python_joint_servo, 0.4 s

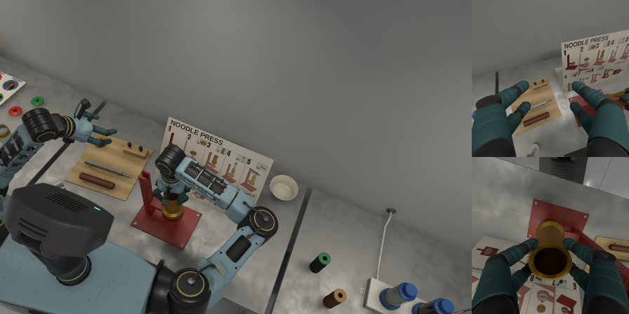R joints 72 34 -72 112 78 -102 -20, 413 -85 226, 0 0 -100, -8 100 0, 35, tips 19 -26 130, 19 26 130, -19 27 130, -19 -27 130. L joints 42 40 -18 130 55 -98 113, 501 169 380, 63 -30 -71, -44 -90 -1, 62, tips 19 39 131, 19 -39 131, -19 -40 131, -19 40 131. Torso joints 789. Base. Camera -96 -274 1281, 57 1 -82, 21 -97 13
right.servo_j([1.250, 0.587, -1.263, 1.957, 1.365, -1.781, -0.349])
right.gripper.move(0.035)
right.move_thumb(0.019, -0.026, 0.130)
right.move_index(0.019, 0.026, 0.130)
right.move_middle(-0.019, 0.027, 0.130)
right.move_ring(-0.019, -0.027, 0.130)
left.servo_j([0.736, 0.707, -0.314, 2.267, 0.957, -1.714, 1.980])
left.gripper.move(0.062)
left.move_thumb(0.019, 0.039, 0.131)
left.move_index(0.019, -0.039, 0.131)
left.move_middle(-0.019, -0.040, 0.131)
left.move_ring(-0.019, 0.040, 0.131)
torso.move(0.789)
base.move(0.000, 0.000, 0.000)

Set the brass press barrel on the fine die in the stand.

right.servo_j([1.240, 0.578, -1.251, 1.956, 1.358, -1.793, 0.681])
right.gripper.move(0.021)
right.move_thumb(0.018, 0.000, 0.120)
right.move_index(0.022, -0.015, 0.108)
right.move_middle(-0.016, -0.015, 0.108)
right.move_ring(-0.016, 0.015, 0.108)
left.servo_j([0.728, 0.710, -0.310, 2.271, 0.956, -1.709, 1.978])
left.move_ring(-0.019, 0.041, 0.131)
torso.move(0.791)
